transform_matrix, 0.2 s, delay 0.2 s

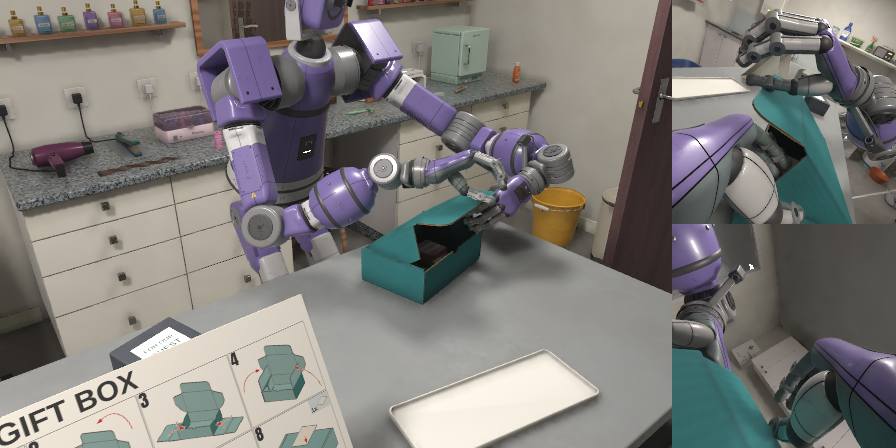R 567 79 1043, 84 24 -49, 28 58 77, 17, tips 15 31 124, 21 63 125, 4 63 125, -12 64 122. L 471 124 955, -72 -45 -53, -53 85 0, 38, tips 15 -20 124, 21 -73 125, 3 -73 125, -13 -78 121. Base. Camera 1147 -786 1467, -70 56 -44, 63 78 -3
right matrix: -0.467 0.283 0.838 0.567 0.780 0.578 0.239 0.079 -0.416 0.766 -0.491 1.043; gripper: 0.017; thumb: 0.015 0.031 0.124; index: 0.021 0.063 0.125; middle: 0.004 0.063 0.125; ring: -0.012 0.064 0.122
left matrix: -0.448 -0.530 -0.720 0.471 -0.278 0.848 -0.451 0.124 0.849 -0.002 -0.528 0.955; gripper: 0.038; thumb: 0.015 -0.020 0.124; index: 0.021 -0.073 0.125; middle: 0.003 -0.073 0.125; ring: -0.013 -0.078 0.121
base: 0.000 0.000 0.000

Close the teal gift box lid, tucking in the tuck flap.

right matrix: -0.466 0.283 0.838 0.567 0.781 0.577 0.240 0.079 -0.415 0.766 -0.490 1.043; gripper: 0.019; thumb: 0.016 0.028 0.125
left gripper: 0.090; thumb: 0.015 0.007 0.125; index: 0.021 -0.100 0.125; middle: 0.004 -0.101 0.125; ring: -0.012 -0.099 0.121
